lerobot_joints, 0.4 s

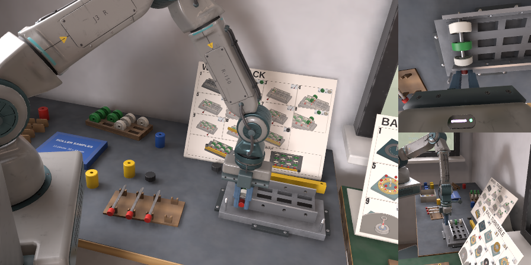R joints 59 57 -28 102 46 33 -91, 148 -498 47, -1 0 -100, -42 -91 0, 14. Torso joints 600. Base. Camera -526 -219 648, 85 -20 -50, -19 -98 7
{"j1.pos": 58.6, "j2.pos": 56.9, "j3.pos": -28.0, "j4.pos": 102.5, "j5.pos": 45.6, "j6.pos": 32.6, "j7.pos": -90.8, "grip.pos": 13, "t1.pos": 599.7, "forward.pos": 0.0, "left.pos": 0.0, "turn_left.pos": 0.0}

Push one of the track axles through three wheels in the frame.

{"j1.pos": 58.8, "j2.pos": 56.6, "j3.pos": -27.7, "j4.pos": 102.6, "j5.pos": 45.9, "j6.pos": 32.3, "j7.pos": -91.1, "grip.pos": 24, "t1.pos": 599.6, "forward.pos": 0.0, "left.pos": 0.0, "turn_left.pos": 0.0}
